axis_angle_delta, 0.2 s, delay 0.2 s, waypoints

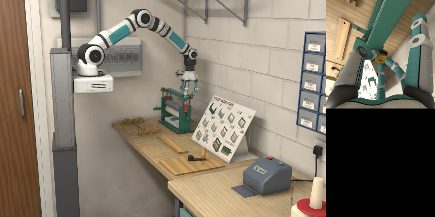R 681 201 1092, 1 0 -100, 96 -27 1, 24, tips 0 -19 145, 99 -33 140, 11 16 145, -11 18 146, -100 -33 140. Base. Camera -77 -2045 1598, 24 94 -25, 97 -25 1

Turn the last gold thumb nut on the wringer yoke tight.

position: -0.1 -0.1 0.1; rotation: 0.04 0.04 -1.00 1.1; gripper: 2.4; thumb: 0.0 -0.1 0.0; index: 0.1 0.0 0.0; middle: 0.0 0.1 0.0; ring: 0.0 0.1 0.0; little: -0.1 0.0 0.0
base: 0.0 0.0 0.0
